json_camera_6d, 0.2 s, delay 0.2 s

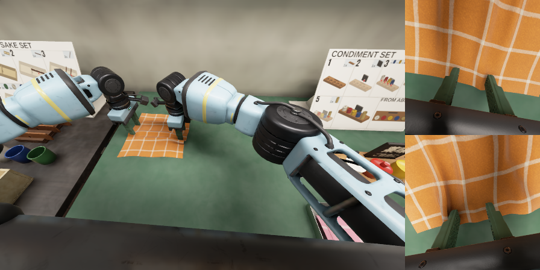R -87 -11 561, 0 61 79, 11 -78 61, 42. L -288 -32 572, 0 62 78, -11 78 -62, 42. Base. Head 4 52. Camera 456, 0 -61 -79
{"right": {"position": [-0.087, -0.011, 0.561], "rotation": [-0.994, -0.089, 0.071, 0.113, -0.784, 0.611], "gripper": 0.042}, "left": {"position": [-0.288, -0.032, 0.572], "rotation": [0.993, 0.092, -0.068, -0.114, 0.777, -0.618], "gripper": 0.042}, "base": [0.000, 0.000, 0.000], "head": [0.069, 0.909]}

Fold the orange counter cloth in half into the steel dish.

{"right": {"position": [-0.087, -0.020, 0.550], "rotation": [-0.994, -0.089, 0.071, 0.113, -0.784, 0.611], "gripper": 0.042}, "left": {"position": [-0.288, -0.038, 0.565], "rotation": [0.994, 0.091, -0.068, -0.114, 0.776, -0.620], "gripper": 0.042}, "base": [0.000, 0.000, 0.000], "head": [0.069, 0.909]}
